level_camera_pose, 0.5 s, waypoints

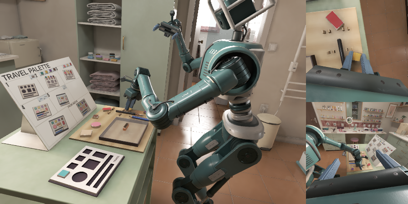R 66 47 1199, -36 24 -90, -91 -29 29, 110. L -94 429 991, -28 94 19, 55 -1 84, 25. Base. Camera 460, 3 37 93, 100 -8 0
R516512550464524410409471529110 L477607498472594519555499584025 B500500500

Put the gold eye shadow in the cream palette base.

L474598490472594519553499585019
